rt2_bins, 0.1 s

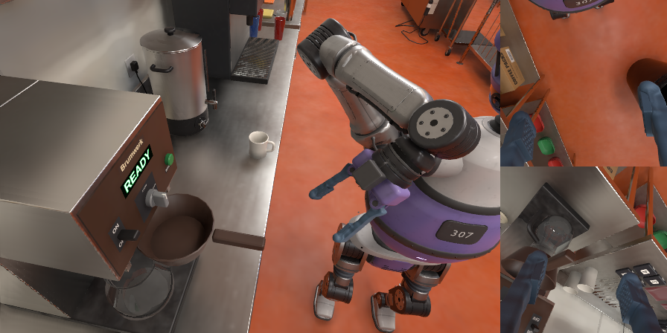R 389 -431 429, 17 -54 -83, 84 51 -16, 70. L 306 -39 501, 0 0 -100, 0 100 0, 100. Camera 701 -527 831, -70 -11 -71, -18 98 3

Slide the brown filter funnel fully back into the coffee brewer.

0 133 120 124 122 122 116 84 128 128 128 128 128 128 0
